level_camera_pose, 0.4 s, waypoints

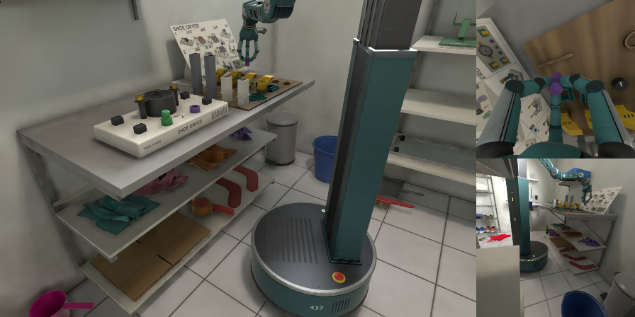R 40 294 1500, -6 99 10, 2 10 -99, 19, tips 0 -17 151, 15 9 152, -16 9 151. Base. Camera 1199, -1 50 86, 100 2 0
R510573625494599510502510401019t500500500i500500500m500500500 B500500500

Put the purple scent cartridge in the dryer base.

R510567623494599510502511401004t500511495i486492492m514492492
